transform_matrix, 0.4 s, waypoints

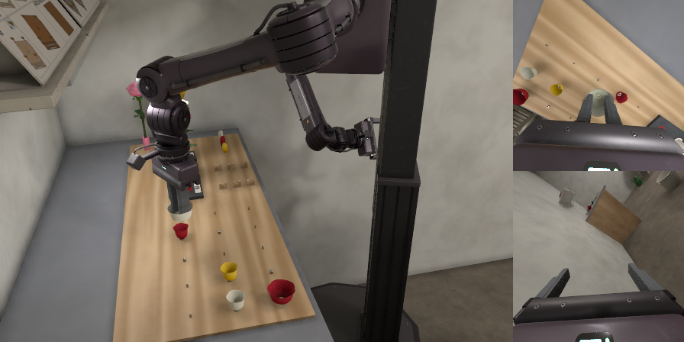R -102 -290 884, -82 -55 -18, -21 57 -79, 110. L 367 462 1024, 1 0 -100, 80 -60 0, 20. Base. Camera 13 1258 1552, 20 -86 -46, -98 -21 -4
right matrix: -0.532 -0.213 -0.819 -0.102 0.611 0.573 -0.546 -0.290 0.586 -0.791 -0.175 0.884; gripper: 0.110
left matrix: 0.601 0.799 0.008 0.367 0.799 -0.601 0.003 0.462 0.008 0.005 -1.000 1.024; gripper: 0.020
base: 0.000 0.000 0.000

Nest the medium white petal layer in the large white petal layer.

right matrix: -0.532 -0.212 -0.820 -0.102 0.611 0.574 -0.545 -0.290 0.586 -0.791 -0.176 0.884
left matrix: 0.601 0.799 0.004 0.394 0.799 -0.601 0.000 0.386 0.003 0.003 -1.000 1.088; gripper: 0.022
